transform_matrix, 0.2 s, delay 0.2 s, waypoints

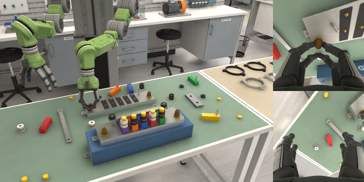R 461 -275 164, 0 0 -100, 53 85 0, 126, tips 18 -74 147, 18 74 147, -18 74 147, -18 -74 147. L 528 -61 58, 22 -3 -97, 10 100 -1, 13, tips 18 14 147, 18 -15 147, -18 -5 145, -18 5 145. Base. Camera 1433 -18 680, -84 16 -52, 19 98 0
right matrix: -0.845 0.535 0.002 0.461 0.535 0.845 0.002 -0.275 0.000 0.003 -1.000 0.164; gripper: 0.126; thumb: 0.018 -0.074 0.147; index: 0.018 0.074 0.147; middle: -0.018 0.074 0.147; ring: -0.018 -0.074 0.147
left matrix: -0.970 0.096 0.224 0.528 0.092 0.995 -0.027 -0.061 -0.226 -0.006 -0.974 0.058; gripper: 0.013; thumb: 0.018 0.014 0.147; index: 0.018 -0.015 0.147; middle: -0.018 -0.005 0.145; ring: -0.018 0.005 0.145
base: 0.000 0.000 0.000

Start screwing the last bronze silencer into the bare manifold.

right matrix: -0.849 0.529 0.002 0.460 0.529 0.849 -0.001 -0.275 -0.002 0.000 -1.000 0.164
left matrix: -0.529 0.840 0.118 0.519 0.820 0.542 -0.185 -0.073 -0.219 -0.001 -0.976 0.056; gripper: 0.000; thumb: 0.018 -0.005 0.138; index: 0.018 0.012 0.134; middle: -0.018 0.015 0.133; ring: -0.018 -0.015 0.133
